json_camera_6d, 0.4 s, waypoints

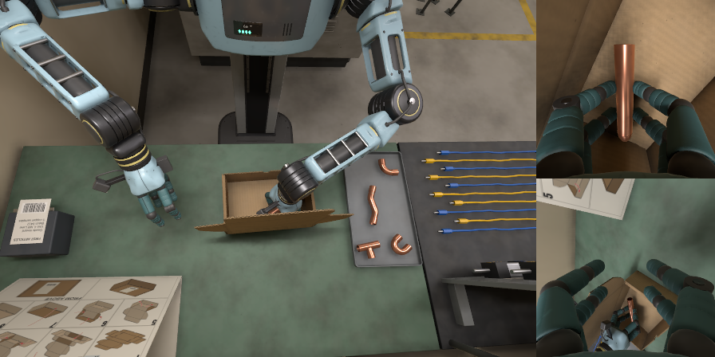R -227 67 594, 17 74 65, -38 -56 73, 46, tips 19 -31 131, 19 32 131, -19 31 131, -19 -31 131. L 35 83 771, -13 35 93, -57 -79 22, 15, tips 19 14 131, 19 -17 131, -19 -16 131, -19 15 131. Base. Camera 795, 6 -31 -95
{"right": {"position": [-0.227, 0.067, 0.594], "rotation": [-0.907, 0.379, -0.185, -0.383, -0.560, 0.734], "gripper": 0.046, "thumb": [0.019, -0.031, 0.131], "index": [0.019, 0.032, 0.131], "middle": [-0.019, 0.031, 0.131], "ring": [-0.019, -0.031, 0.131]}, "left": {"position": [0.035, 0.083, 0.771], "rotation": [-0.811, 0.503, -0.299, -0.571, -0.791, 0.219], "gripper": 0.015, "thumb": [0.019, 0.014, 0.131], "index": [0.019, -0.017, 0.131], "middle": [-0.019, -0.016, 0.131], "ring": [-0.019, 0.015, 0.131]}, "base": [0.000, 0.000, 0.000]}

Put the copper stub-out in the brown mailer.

{"right": {"position": [-0.227, 0.066, 0.594], "rotation": [-0.907, 0.379, -0.185, -0.383, -0.560, 0.735], "gripper": 0.047, "thumb": [0.019, -0.031, 0.131], "index": [0.019, 0.032, 0.131], "middle": [-0.019, 0.031, 0.131], "ring": [-0.019, -0.031, 0.131]}, "left": {"position": [0.035, 0.091, 0.788], "rotation": [-0.808, 0.501, -0.309, -0.574, -0.787, 0.224], "gripper": 0.000, "thumb": [0.019, 0.004, 0.126], "index": [0.019, 0.001, 0.124], "middle": [-0.019, 0.000, 0.124], "ring": [-0.019, 0.000, 0.125]}, "base": [0.000, 0.000, 0.000]}
